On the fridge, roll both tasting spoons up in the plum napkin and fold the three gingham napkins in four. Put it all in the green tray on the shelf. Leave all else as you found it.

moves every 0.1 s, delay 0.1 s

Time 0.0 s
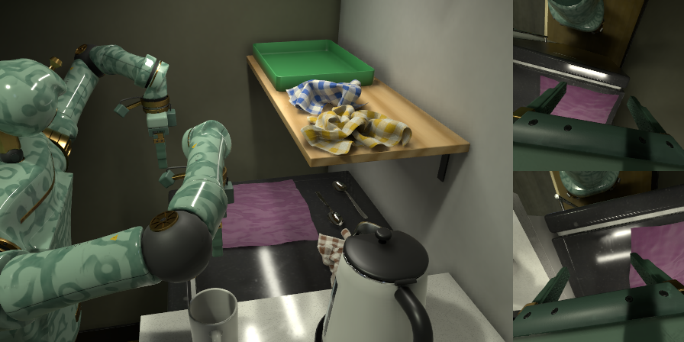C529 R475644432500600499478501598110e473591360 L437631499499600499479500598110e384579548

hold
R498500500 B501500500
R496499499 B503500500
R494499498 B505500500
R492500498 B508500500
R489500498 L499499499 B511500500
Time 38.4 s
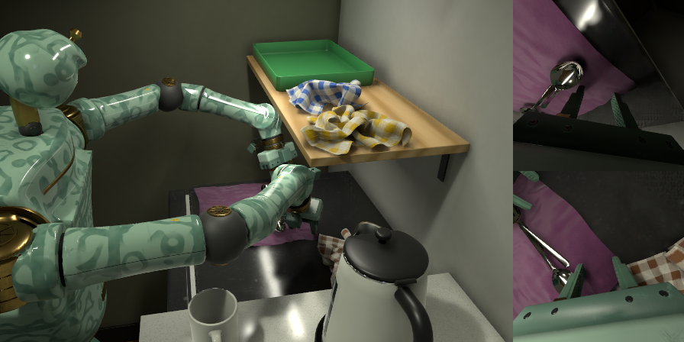C529 R527671476518589543592500462050e484609389 L520672524528591470574500567049e436602541

hold
R499502500499500500492 L499500499500500500493
R498502500499500500490 L498500499500500500490e499497501
R498502500500500500492 L498500499500500500493e500495500
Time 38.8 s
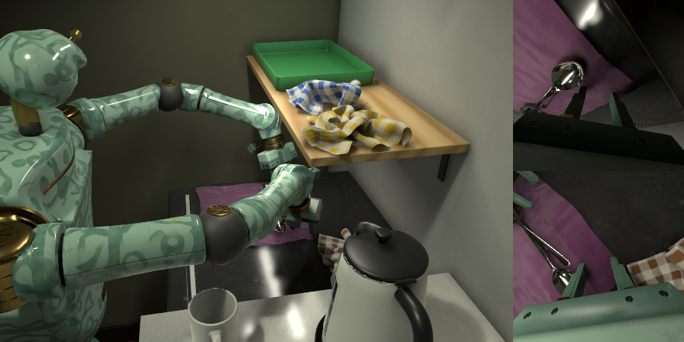C529 R526671476518589542592500462040e484609389 L520672524528591470574500567039e435601541

R498502500500500500490 L498500499500500500490e499497501
R498502501 L498500498
R497502501499500500490 L498500498500500500492
hold
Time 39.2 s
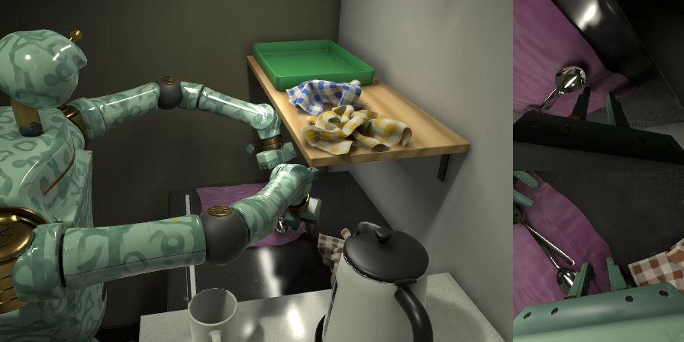C529 R526671476518589542592500462020e484609389 L519672523528591470574500567021e435600541

R497502500500500500494 L498500499500500500493
R497502501
R497502501500500500494 L498500499500500500494
L498500498
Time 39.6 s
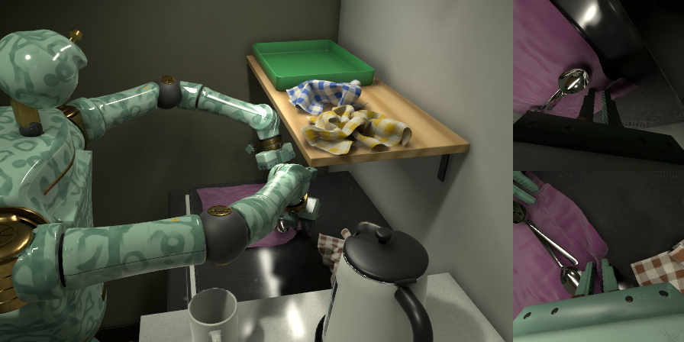C529 R525671477518589543592500462007e484609389 L518672523528591470574500567007e435600542

R497502500499500501495 L498500498500500500495
hold
R497502501500500500500 L499501499
hold
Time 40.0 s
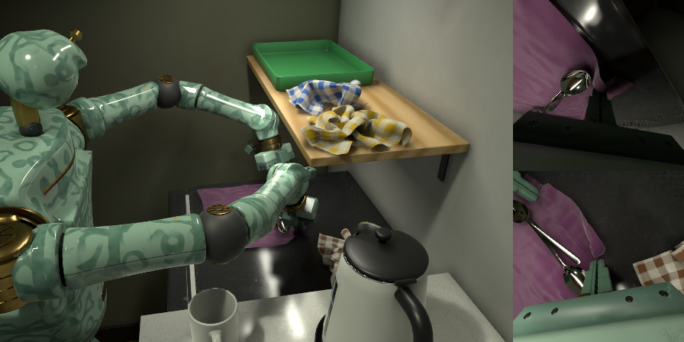C529 R524671477518589542592500462002e484609389 L518672522528591470574500567002e434600542

L499501499
hold
hold
R499497500 L499496499
R498493499 L498491499
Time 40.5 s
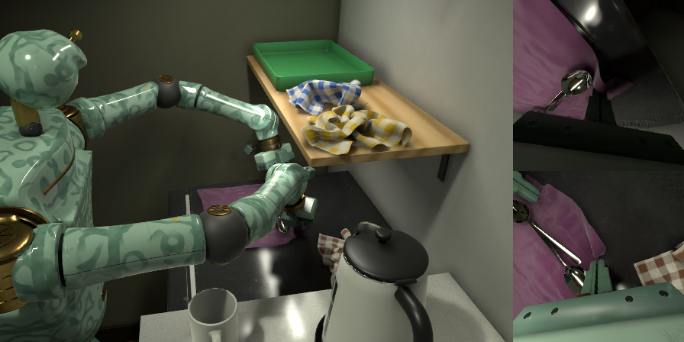C529 R524670477518589542592500462002e484609389 L518672522528591470574500567002e434600542

R497487499 L496485500
R494484499 L494483499
R492485499 L492486499
R491489498 L491489498
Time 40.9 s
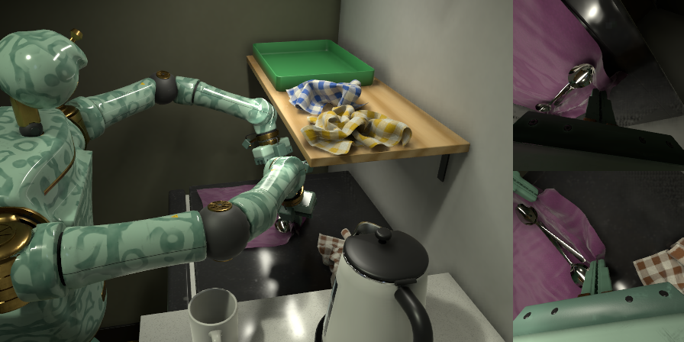C529 R522665477518589542592500462002e485605387 L516666522528591470574500567002e431597544

R488492497 L487492498
R484493497 L484493498
R482494497 L482495497
R482496497 L482497497
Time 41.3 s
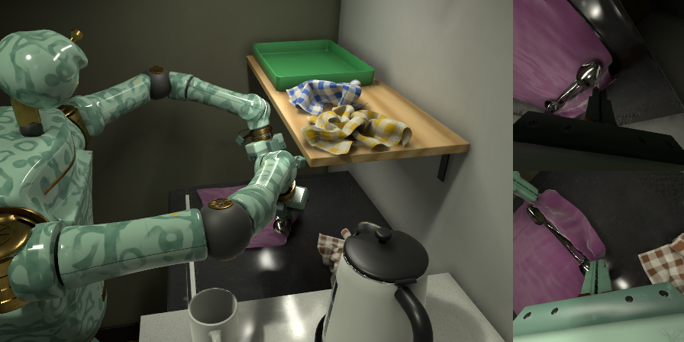C529 R516662476518589542592499462002e486602383 L510663521528591470574500567002e425594548

R482499497 L482499497e486494507
R483500498 L483500497
R483500497 L483500497
R483501497 L483501498
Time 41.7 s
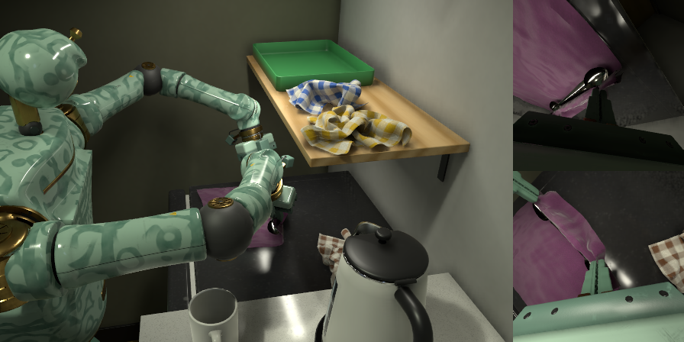C529 R509662475518589542592500462002e486600381 L503663520528591470574500567002e420593551

R484501497 L484501497
R486501498 L486501497
R489501498 L489501498
R492501499 L493501499
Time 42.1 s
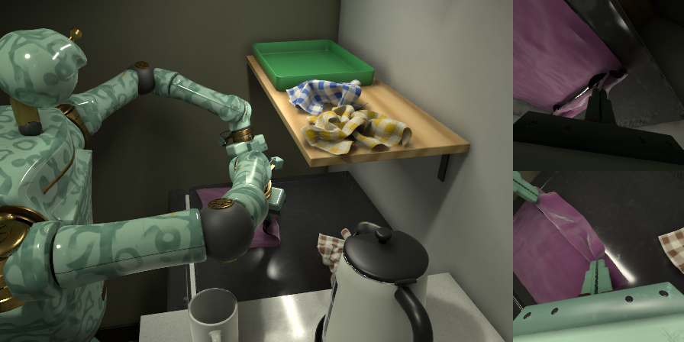C529 R503663474518589542592500462002e487600379 L497663519528591470574500567002e415593553

L496501500
hold
hold
L500499499501500500500
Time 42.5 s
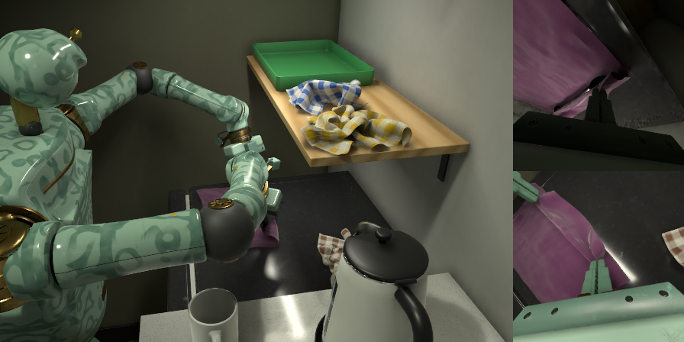C529 R502663474518589542592500462002e487600379 L496664519528591469574500567002e414593554

hold
hold
hold
R498501499 L498500500
R496502499 L496502499
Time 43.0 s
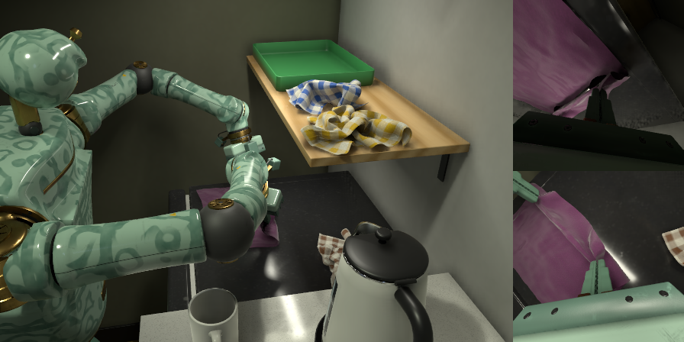C529 R502663474518589542592500462002e487600379 L496664519528591470574500567002e414593553

R494502499e500497500 L494503499
R493502499 L493503499
R493502498 L493503499
R494502499 L494502499
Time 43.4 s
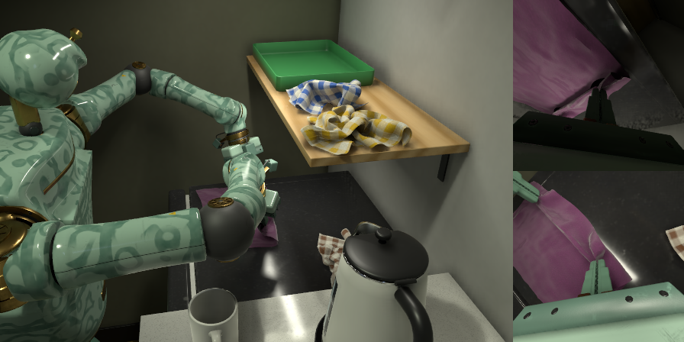C529 R500664473518589542592500462002e487599379 L494665518528591470574500567002e412594554

R496502499 L495502499
R497501499500500500510 L496501499500500500510
R497500499500500500506 L497500499500500500507
hold
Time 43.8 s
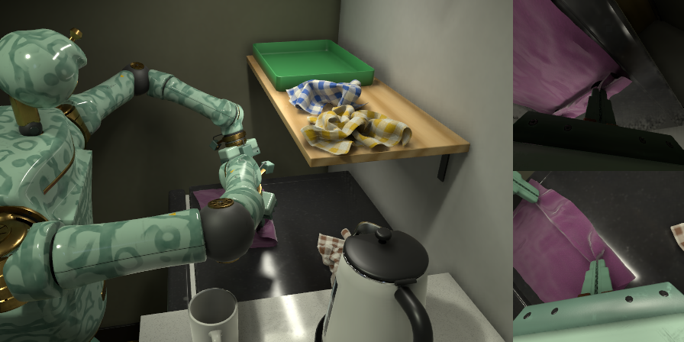C529 R498665473518589542592500461012e487599379 L492666518528591470574500567012e411594555

hold
hold
hold
hold
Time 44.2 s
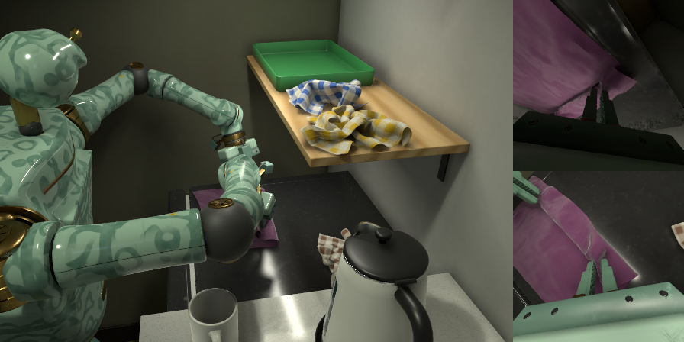C529 R498665473518589542592500462006e487599379 L492666518528591470574500567007e411594555

hold
R499500500500500500507 L499500500500500500506
hold
R499500499500500500514 L498500500500500500511
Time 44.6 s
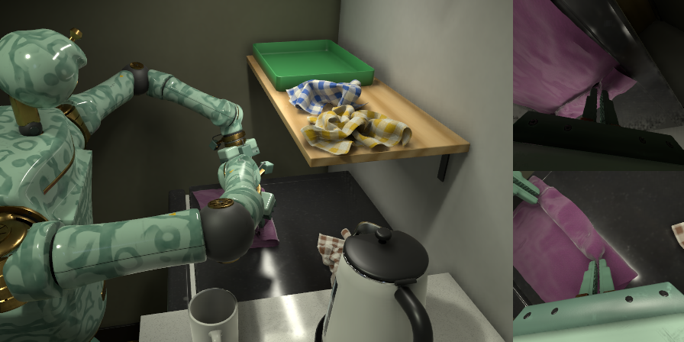C529 R498665473518589542592500462013e487599379 L492666518528591470574500567014e411594555

R498499499
L499499499
L499499499
hold
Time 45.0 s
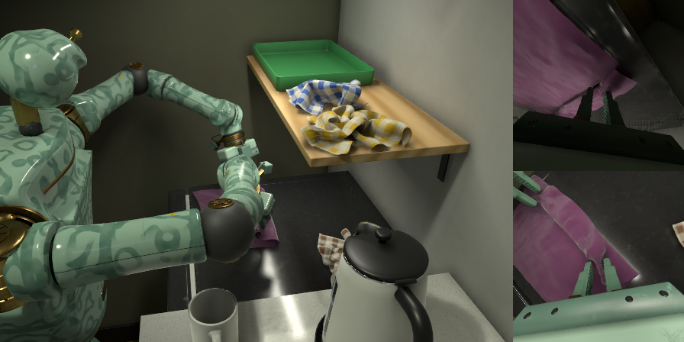C529 R498665473518589542592500462020e487599379 L492666518528591470574500567020e411594555

hold
hold
R494500498 L494500499
R488500497500500500504 L488500497500500500504
R482500496 L482500496
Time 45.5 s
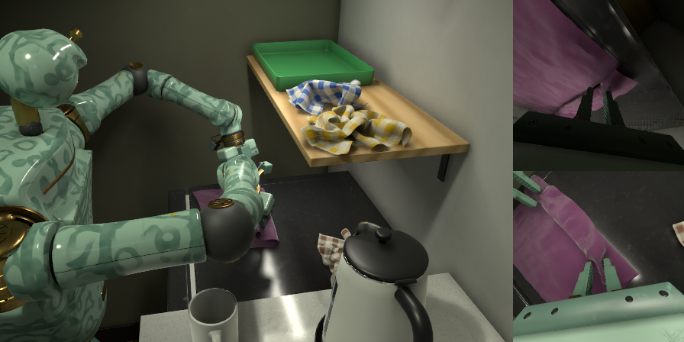C529 R496665472518589542592500461020e487599378 L490666518528591470574500567021e409594556

R480500496500500500506 L479500495500500500505
R480499496499499500500 L479499495501501501500e485498504
R482498496498497500505 L481498496502502501505e489495502
R483496496496495501500 L483495496503504502500e493497501
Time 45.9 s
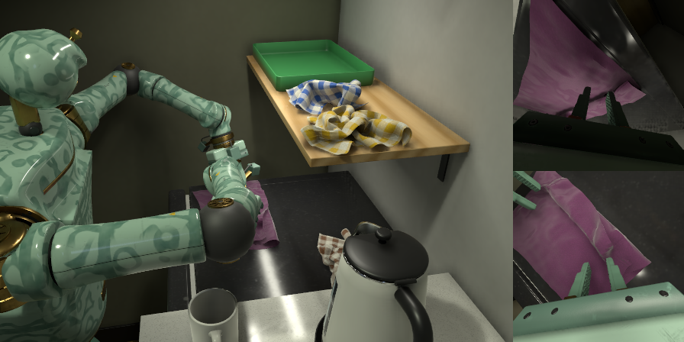C529 R488665471517589541593499462034e487598378 L482666516527592471574499567034e403594557

R483494497494493502504 L483493496504507504505
R484492498491490503500 L483492496506509505500
R486489498490488503504 L485490497508510506504
R488489498490488503500 L487489497509510506500
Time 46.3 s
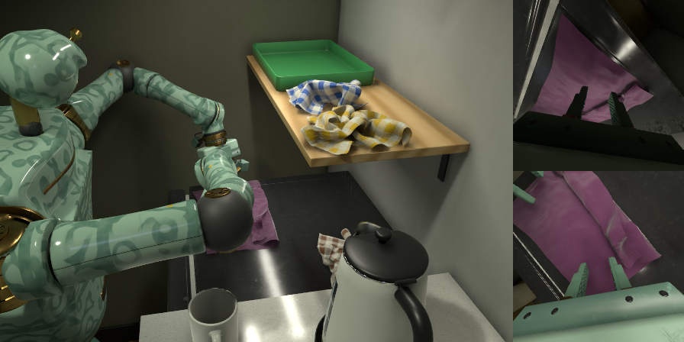C529 R482663470510594534596499474042e486593381 L475663515520595475581499559043e401592557

R491489498490489502500 L489490498508510506500
R493491499492491502500 L492492499506508505500
R496494500494493501500 L495494499504506504500
R498497500 L497496499503503502500
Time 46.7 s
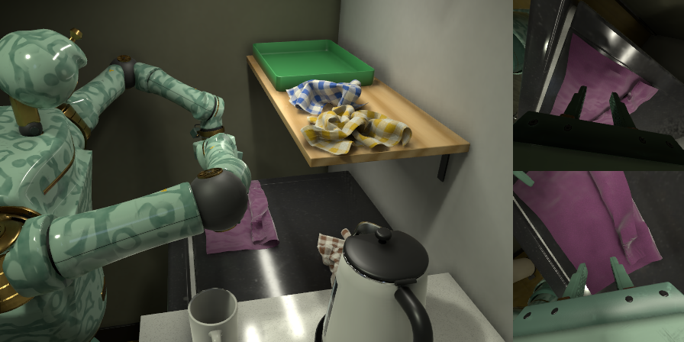C529 R479659469503597523599500488042e484589386 L471659514510598483588499548043e404589556

R499498499499499500503
hold
R500499500
hold
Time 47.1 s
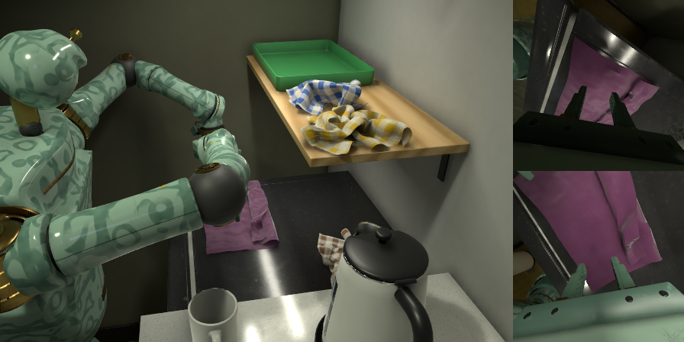C529 R478658469502598521600500490045e483588387 L471659514508598485589499546043e405588556

hold
hold
hold
Le502492497
Le502484496
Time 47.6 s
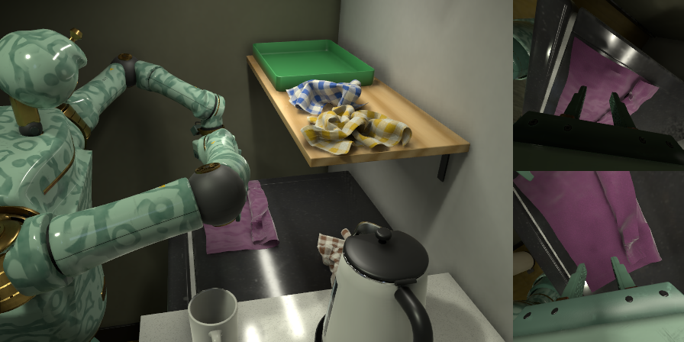C529 R478658469502598521600500490045e484589387 L471659514508598485589500546043e405587556

Le503479494
Le503480494
Le503486495
hold
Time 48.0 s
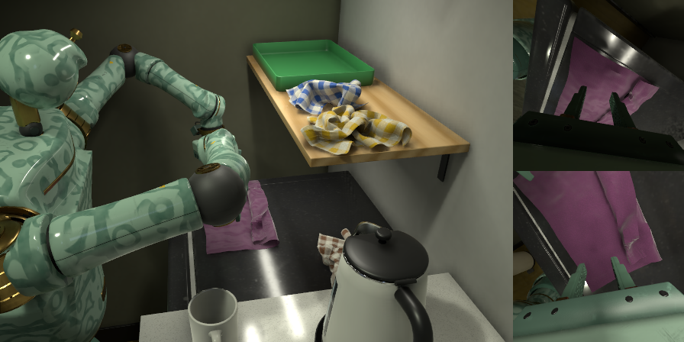C529 R478658469503598521600500490045e483588387 L471659514509598485589499546043e406579553

hold
hold
R496500498502497500496 L495500498503505501500
R491501497504495500490 L490502495507509503493e506502499
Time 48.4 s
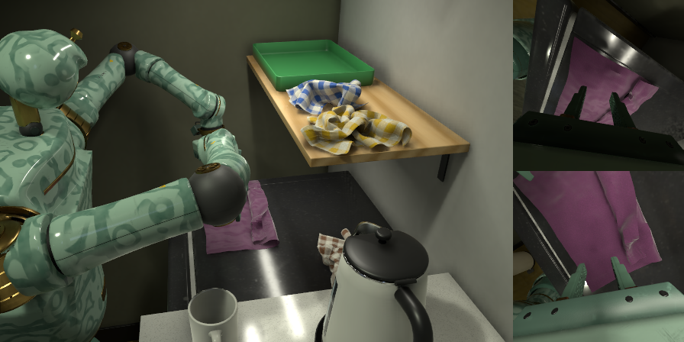C529 R478658469502598522600500492043e484589386 L470659514508599486590499544043e406579553

R488505496505493500500 L486505492509512504500e508504499
R486508496506492500495 L485509490510513504492e512507498
R485511497505493500500 L485513490508511503500e509509500
R486513497503495500500 L487515491505508502500e507511501
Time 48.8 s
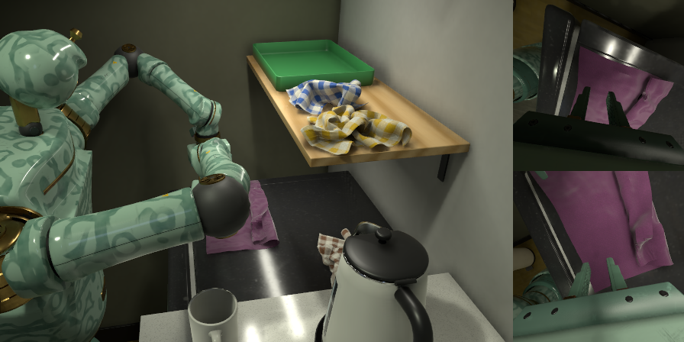C529 R472662468500595530600500502030e485592382 L464663510501600498596499528031e410582553

R488515498 L489516493e503515503
R491516499 L491518494e503517504
R493516499e501507501 L494517496e501517503
R496511500e500505502 L497511497500500500500e500512501
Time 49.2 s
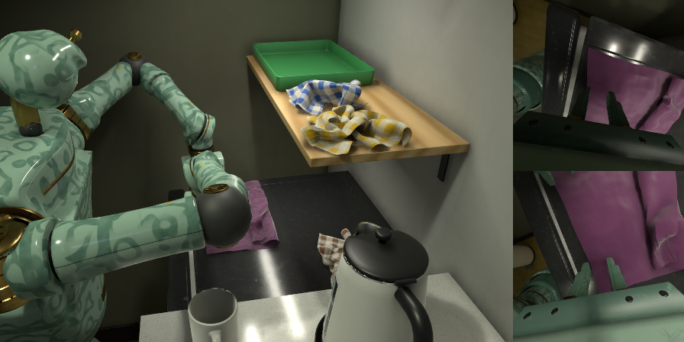C529 R469668467499595530600500504030e486595382 L461670508500600500597500525031e412588554

R497505500 L498505498e502507500
hold
L500500500
hold
hold
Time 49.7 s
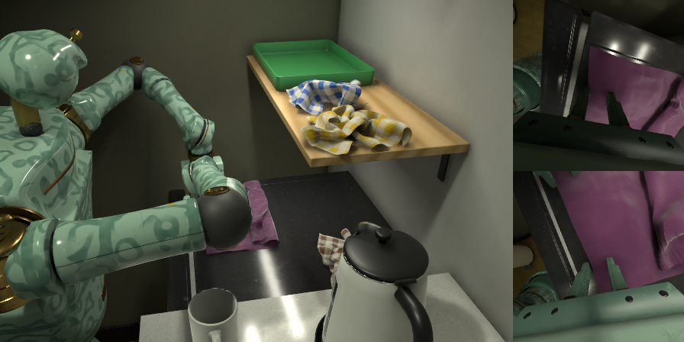C529 R468670467499595530600500504030e486596383 L460671507500600500597500525031e412590554

R500501500 L500500500
R502502500 L502502500e500504501
R502502500 L503503501e502508500
R502502500 L502503501e502508500
R501502500 Le501505500
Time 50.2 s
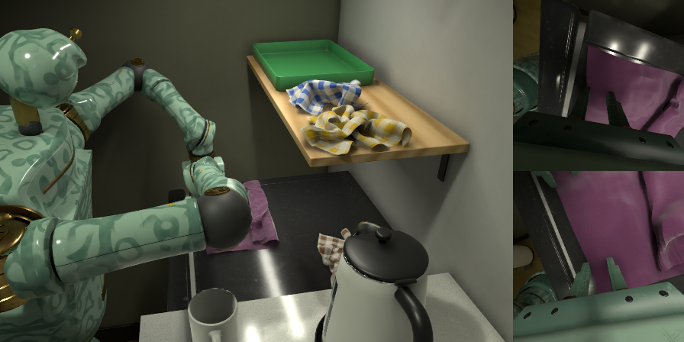C529 R469670467499595530600500504030e486597383 L461672508500600500597500525031e412592554

hold
hold
hold
hold
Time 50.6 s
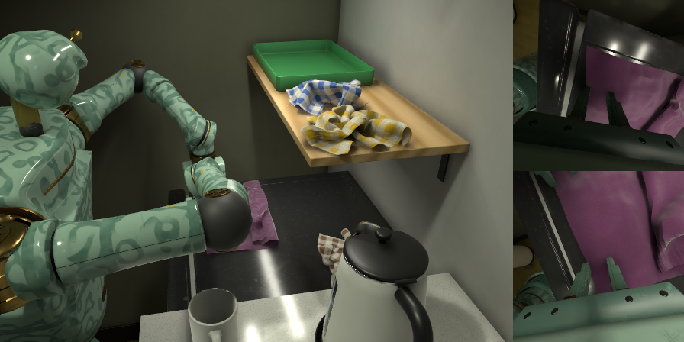C529 R469671467499595530600500504030e486597383 L461672508500600500597500525031e412592554

R500501500
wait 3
R500500500
R500501500
hold
hold
R500501500500500500493 L500501500500500500494
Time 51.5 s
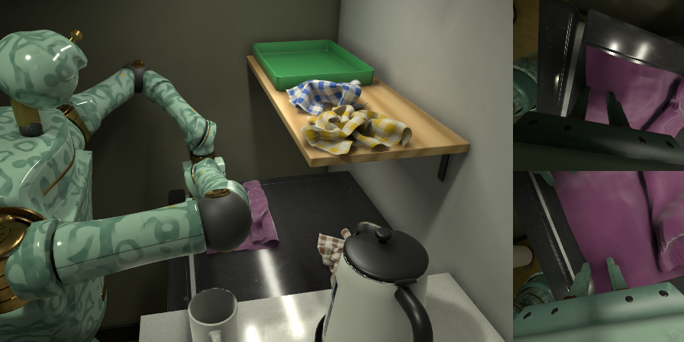C529 R469671467499595530600500504030e486598383 L461672508500600500597500525031e412592554

R501501500500500500490 L501501500500500500488
R501501500500500500494
R501501500500500500490 L501501500500500500493
R501501500
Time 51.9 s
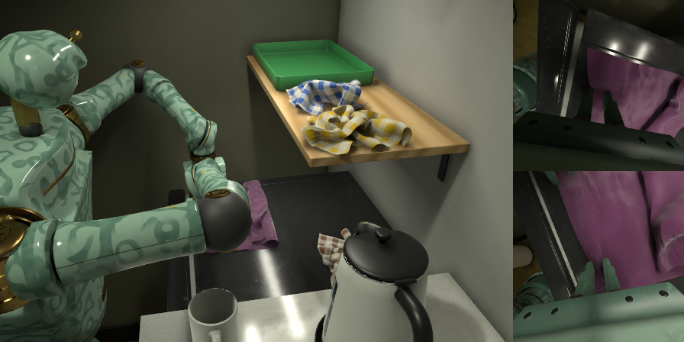C529 R469671467499595531600500504010e486598383 L462672508500600500597500525012e413592554

R502501500500500500497 L501501501500500499496
L501501501
R501501499500501500495 L501501501500500500495
R501501499 L501501500
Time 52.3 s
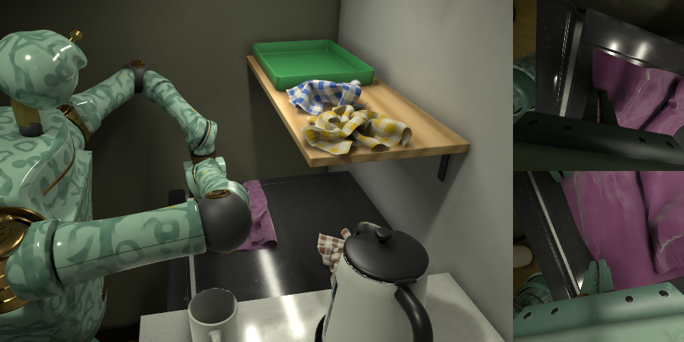C529 R470671468499595531600500504001e486598382 L462672508500600500597500525000e412592554

L501501500
R501501500
hold
hold
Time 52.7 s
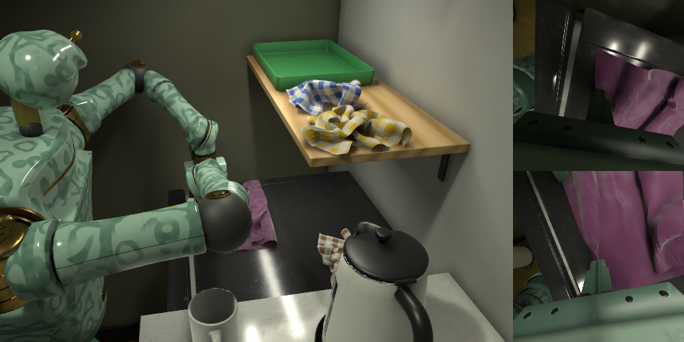C529 R470671467499595531600500504001e486598382 L462672508500600500597500525000e413592554

hold
L499501500500500500512
L499501500500500500524
L498501500
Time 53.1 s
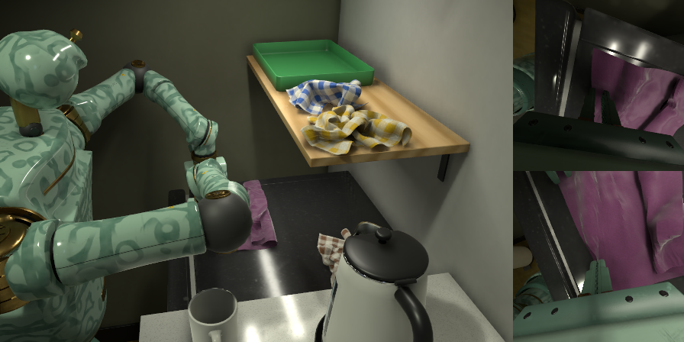C529 R470671467499595531600500504001e486598382 L462672508500600500597500525024e413592554

L497501500500500500512
L497501500
L497501500501500500500
L498500500503500500500
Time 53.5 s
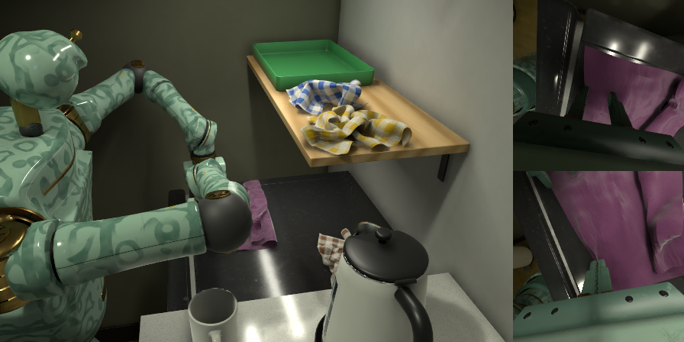C529 R470671468499595531600500504001e486598382 L462672508500600500597500525036e412592554

L500498500505500501500
L502497500508500502500
L503497500510500503500
L502498500509500503500
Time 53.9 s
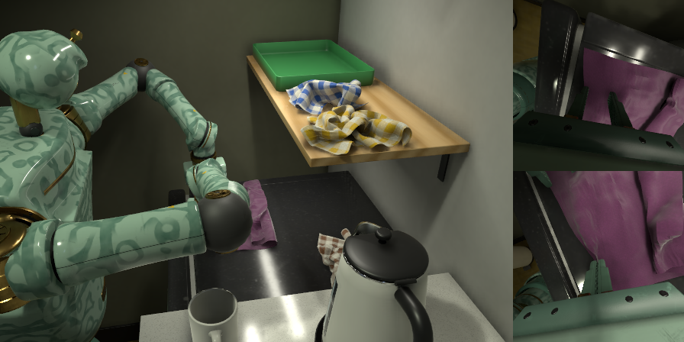C529 R470671467499595531600500504001e486598382 L462671508498599510597500525036e418590551

L501498500508500503500
L500498500506500502500
L500499500505500502500
hold
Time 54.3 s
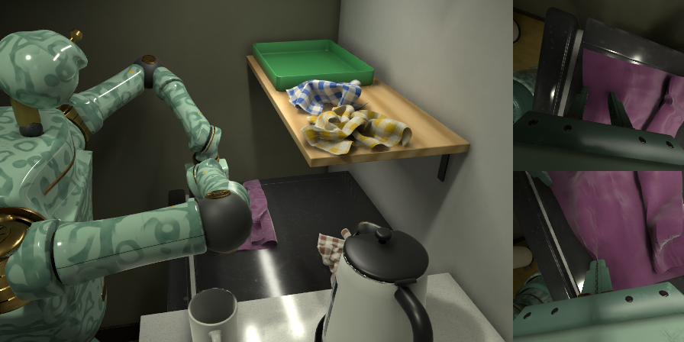C529 R470671467499595531600500504001e486598382 L462671508494598519597500525036e424587548

hold
hold
L499502500
L498503499
hold
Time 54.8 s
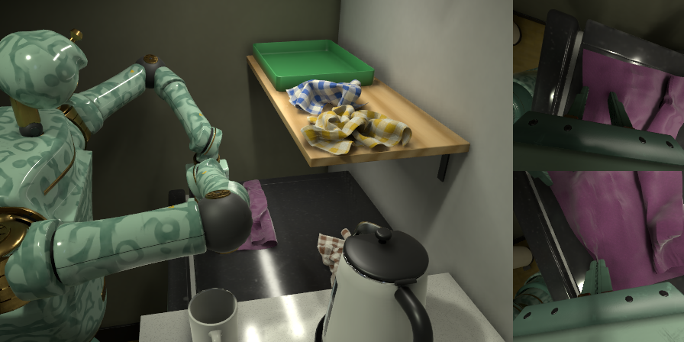C529 R470671467499595531600500504001e486598382 L462672508494598520597501525036e424587547

hold
L500501500
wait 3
L500502500
hold
hold
L500502500500500500494
hold
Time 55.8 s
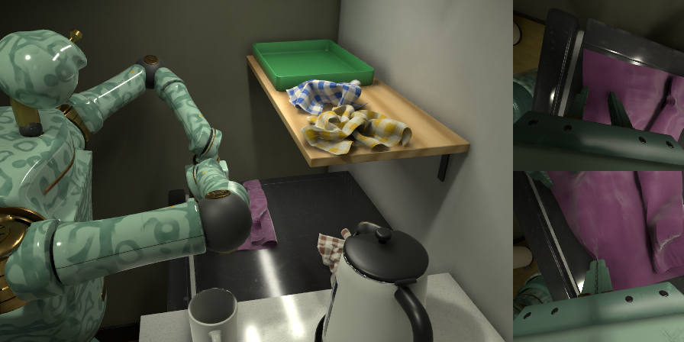C529 R470671467499595531600500504001e486598382 L462672508494598520597501525036e424587547

hold
hold
L500502500500500500493
hold
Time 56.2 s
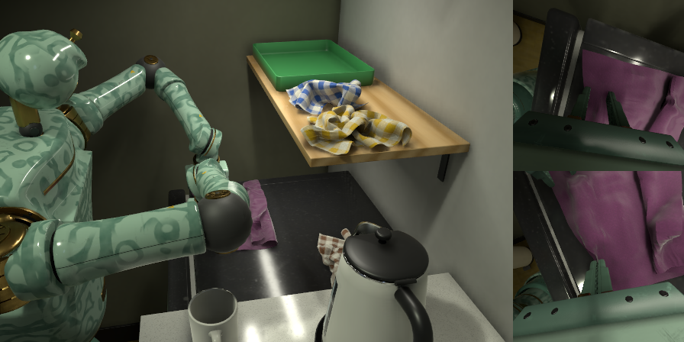C529 R470671467499595531600500504001e486598382 L462672508494598520597501525023e424587547

hold
hold
L499502500500500499494
hold
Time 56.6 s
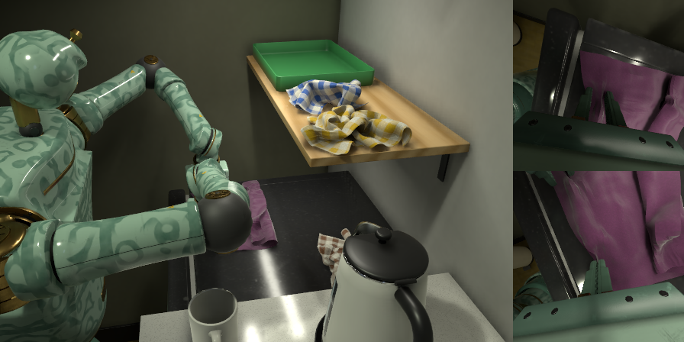C529 R470671467499595531600500504001e486598382 L462672508494598520597501525018e424587547

hold
hold
L500502500500500500494
hold
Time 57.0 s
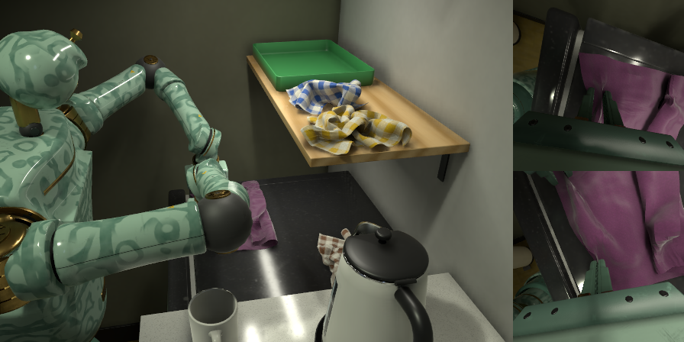C529 R470671467499595531600500504001e486598382 L462672508494598520597500525012e424587547

L500502501
hold
L500502501500500500497
L500502501500500500497
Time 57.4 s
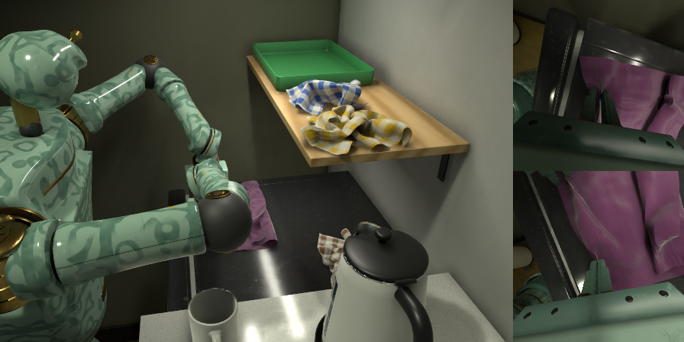C529 R470671467499595531600500504001e486598382 L462672508494598520597501525008e424587547

L500502500500500500497
hold
hold
hold
